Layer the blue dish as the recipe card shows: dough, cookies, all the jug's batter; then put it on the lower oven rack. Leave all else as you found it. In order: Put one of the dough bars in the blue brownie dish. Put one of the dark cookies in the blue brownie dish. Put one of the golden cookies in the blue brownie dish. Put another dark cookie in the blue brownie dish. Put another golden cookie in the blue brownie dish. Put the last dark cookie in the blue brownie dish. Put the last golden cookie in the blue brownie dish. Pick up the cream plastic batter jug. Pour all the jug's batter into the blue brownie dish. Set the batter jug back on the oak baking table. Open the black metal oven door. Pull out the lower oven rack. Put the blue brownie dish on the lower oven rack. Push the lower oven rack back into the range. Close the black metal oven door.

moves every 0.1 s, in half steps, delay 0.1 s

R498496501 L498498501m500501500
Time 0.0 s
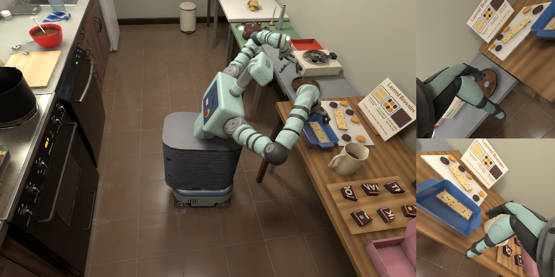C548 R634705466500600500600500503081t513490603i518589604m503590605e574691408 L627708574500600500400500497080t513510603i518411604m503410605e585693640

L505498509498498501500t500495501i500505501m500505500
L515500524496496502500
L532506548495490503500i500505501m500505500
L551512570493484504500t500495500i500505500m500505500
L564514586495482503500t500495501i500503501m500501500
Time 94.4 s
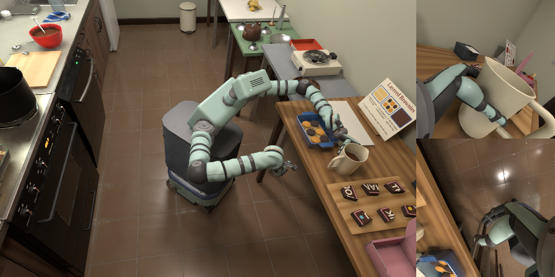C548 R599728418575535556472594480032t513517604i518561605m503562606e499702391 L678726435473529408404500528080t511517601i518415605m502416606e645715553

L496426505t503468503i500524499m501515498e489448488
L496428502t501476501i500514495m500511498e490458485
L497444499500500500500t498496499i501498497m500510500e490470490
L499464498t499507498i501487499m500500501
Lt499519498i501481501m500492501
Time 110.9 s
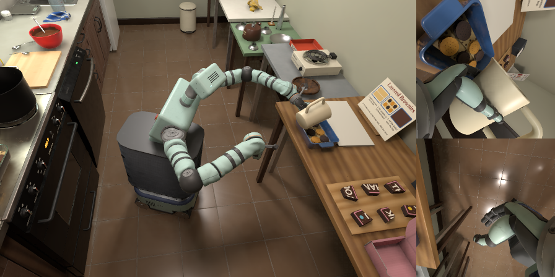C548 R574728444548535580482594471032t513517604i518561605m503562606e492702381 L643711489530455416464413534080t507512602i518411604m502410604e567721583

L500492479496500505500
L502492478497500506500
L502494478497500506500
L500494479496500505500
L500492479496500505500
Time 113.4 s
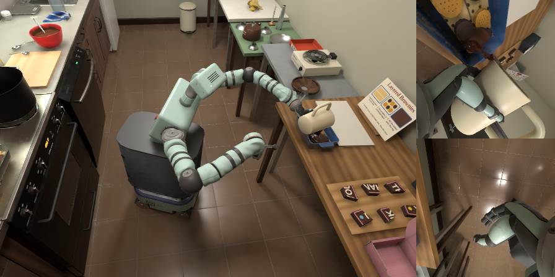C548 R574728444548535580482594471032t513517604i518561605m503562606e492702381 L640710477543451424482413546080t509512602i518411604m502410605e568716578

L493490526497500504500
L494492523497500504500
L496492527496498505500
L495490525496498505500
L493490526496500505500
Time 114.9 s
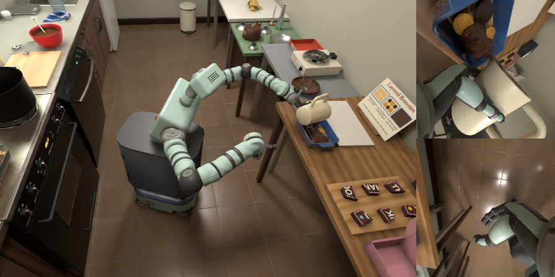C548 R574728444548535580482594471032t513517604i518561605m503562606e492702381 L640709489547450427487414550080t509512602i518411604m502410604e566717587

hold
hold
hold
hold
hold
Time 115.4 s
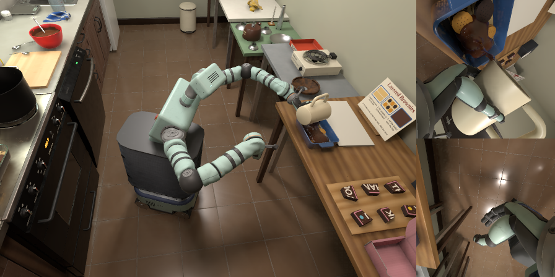C548 R574728444548535580482594471032t513517604i518561605m503562606e492702381 L640709489547450427487414550080t509512602i518411604m502411604e566717587

L495492512498498501500
L496492522496498505500
L500490525495498507500
L501492520495498507500
L508492516493498508500
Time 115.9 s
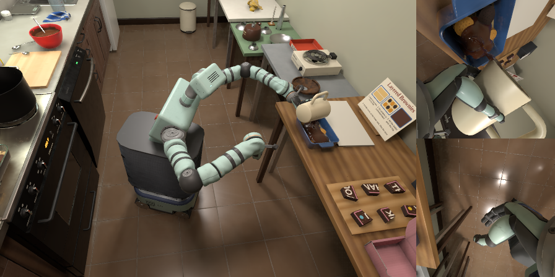C548 R574727444548535580482594471032t513517604i518561605m503562606e492702381 L640708493550450429490415552080t510512602i518411604m502411604e565717590

L515490510491498509500
L518490509490498510500
L520492508490496512500
L520492508490496512500
L517490507490496512500
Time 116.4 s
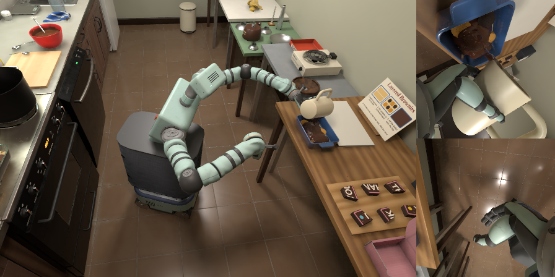C548 R574728444548535580482594471032t513517604i518561605m503562606e492702381 L646707496557450434496419558080t510512602i518411604m502411605e566720588

L516492505490496512500
L514490501489496513500
L511490499489496513500
L507490496489496513500
L505492493487496514500
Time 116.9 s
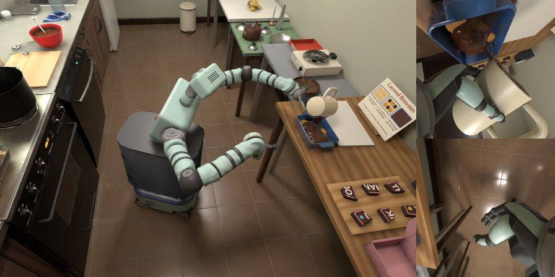C548 R574728444548535580482594471032t513517604i518561605m503562606e492702381 L651706497565451441504425566080t510512602i518411604m502411605e567720584

L504492491485496515500
L503494494487494514500
L503494494487494514500
L502492492487496514500
L502494492487496514500
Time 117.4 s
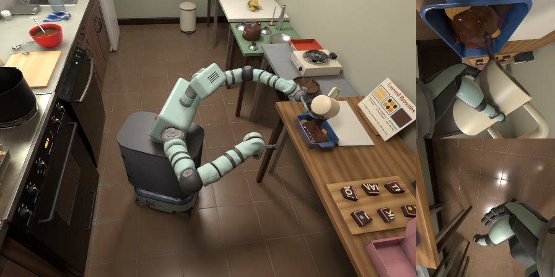C548 R574728444548535580482594471032t513517604i518561605m503562606e492702381 L654706495574454451510435575080t511512602i518411604m502411605e568718581

L503496494487496514500
L503496494487496514500
L502494495487496514500
L500494496488496511500
L500496496491498509500
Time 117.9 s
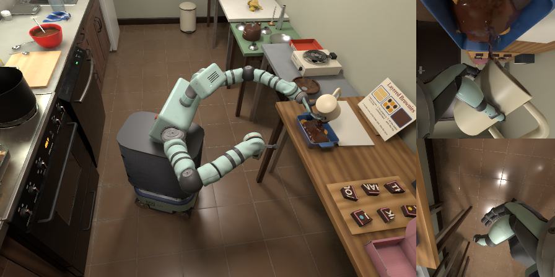C548 R574728444548535580482594471032t513517604i518561605m503562606e492702381 L656706493581459459515447583080t511513602i518411604m502411605e568716579

L499496498494498506500
L497494499
L496494500498500501500
hold
L496494502
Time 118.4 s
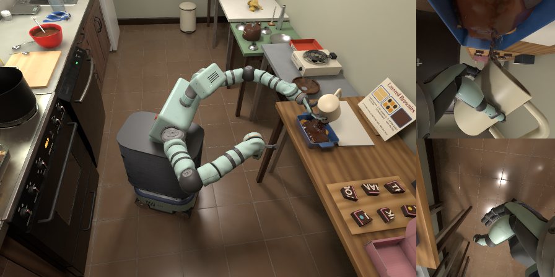C548 R574728444548535580482594471032t513517604i518561605m503562606e492702381 L656706492583460462516451586080t512513602i518411604m502411605e568716578

hold
hold
hold
hold
hold
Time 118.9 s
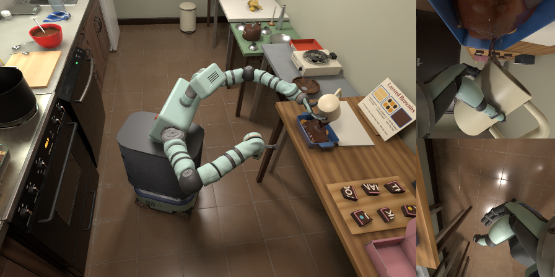C548 R574728444548535580482594471032t513517604i518561605m503562606e492702381 L656706492583460461516451586080t512513602i518411604m502411605e568716578

hold
hold
hold
hold
hold
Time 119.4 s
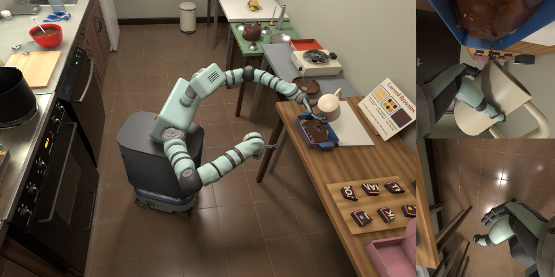C548 R574728444548535580482594471032t513517604i518561605m503562606e492702381 L656706492583460462516451586080t512513602i518411604m502411605e568716578

hold
hold
hold
hold
hold
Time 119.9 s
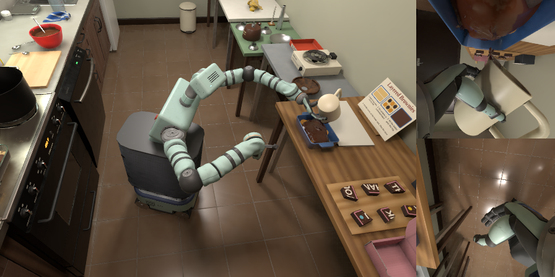C548 R574728444548535580482594471032t513517604i518561605m503562606e492702381 L656706492583460462516451586080t512513602i518411604m502411605e568716578

hold
hold
hold
hold
hold
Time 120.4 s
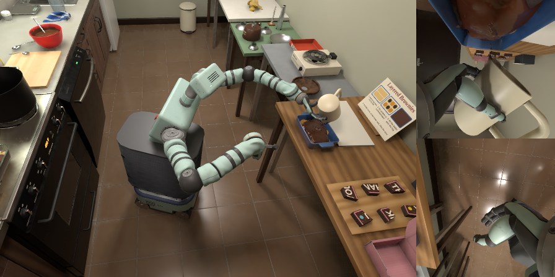C548 R574728444548535580482594471032t513517604i518561605m503562606e492702381 L656706492583460462516451586080t512513602i518411604m502411605e568716578

hold
hold
hold
hold
hold
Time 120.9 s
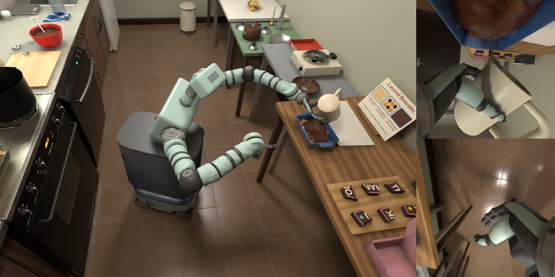C548 R574728444548535580482594471032t513517604i518561605m503562606e492702381 L656706492583460462516451586080t512513602i518411604m502411605e568716578

hold
hold
hold
hold
hold
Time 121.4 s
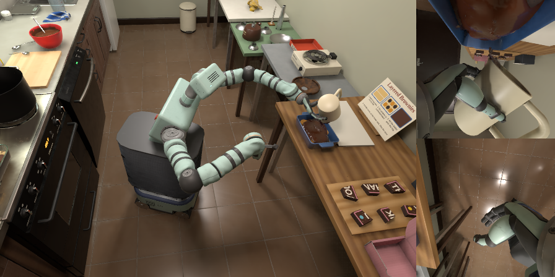C548 R574728444548535580482594471032t513517604i518561605m503562606e492702381 L656706492583460462516451586080t512513602i518411604m502411605e568716578

hold
hold
hold
hold
hold
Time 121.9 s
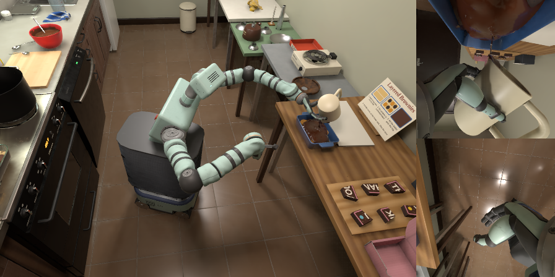C548 R574728444548535580482594471032t513517604i518561605m503562606e492702381 L656706492583460462516451586080t512513602i518411604m502411605e568716578

hold
hold
hold
hold
hold
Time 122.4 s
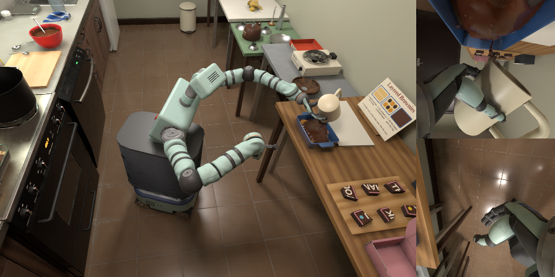C548 R574728444548535580482594471032t513517604i518561605m503562606e492702381 L656706492583460462516451586080t512513602i518411604m502411605e568716578

hold
hold
hold
hold
hold
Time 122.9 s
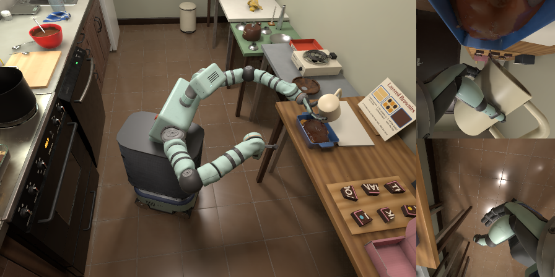C548 R574728444548535580482594471032t513517604i518561605m503562606e492702381 L656706492583460462516451586080t512513602i518411604m502411605e568716578

hold
hold
hold
hold
hold
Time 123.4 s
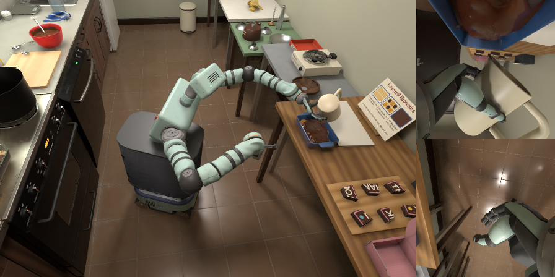C548 R574728444548535580482594471032t513517604i518561605m503562606e492702381 L656706492583460462516451586080t512513602i518411604m502411605e568716578

hold
hold
hold
hold
hold
